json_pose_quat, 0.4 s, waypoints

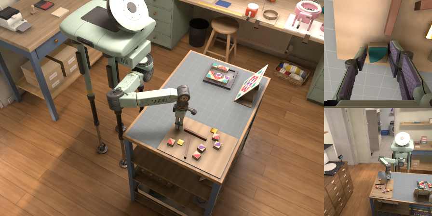R 596 -167 44, 0 0 -100, 21 -98 0, 44. Base. Camera 1055 -1203 1455, -32 57 -75, 86 51 2
{"arm": {"position": [0.596, -0.167, 0.044], "rotation": [0.000, -0.994, -0.106, -0.001], "gripper": 0.044}, "base": [0.000, 0.000, 0.000]}

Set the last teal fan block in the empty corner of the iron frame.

{"arm": {"position": [0.596, -0.168, 0.044], "gripper": 0.031}}
